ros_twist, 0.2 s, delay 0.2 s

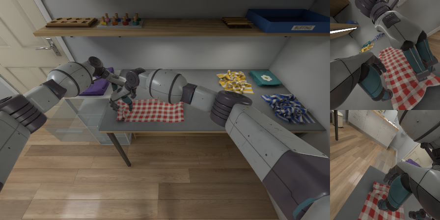R 701 257 893, 0 1 -100, 8 100 1, 64, tips 21 16 153, 30 100 155, 6 100 155. L 822 263 894, -1 -15 -99, -1 99 -15, 65, tips 21 -15 154, 30 -101 155, 6 -100 155. Base. Head 0 49. Camera 162 -1 1494, 66 0 -75, 0 -100 0

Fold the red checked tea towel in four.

right_twist: {linear: {x: -0.005, y: -0.122, z: -0.023}, angular: {x: 0.00, y: 0.01, z: 0.04}}
right_gripper: {position: 0.064}
right_thumb: {thumb_x: 0.000, thumb_y: 0.000, thumb_z: 0.000}
right_index: {index_x: 0.000, index_y: 0.000, index_z: 0.000}
right_middle: {middle_x: 0.000, middle_y: 0.000, middle_z: 0.000}
left_twist: {linear: {x: 0.002, y: -0.135, z: -0.020}, angular: {x: 0.15, y: 0.01, z: 0.00}}
left_gripper: {position: 0.065}
left_thumb: {thumb_x: 0.000, thumb_y: 0.000, thumb_z: 0.000}
left_index: {index_x: 0.000, index_y: 0.000, index_z: 0.000}
left_middle: {middle_x: 0.000, middle_y: 0.000, middle_z: 0.000}
cmd_vel: {linear: {x: 0.000, y: 0.000}, angular: {z: 0.00}}
head: {pan: 0.00, tilt: 0.00}
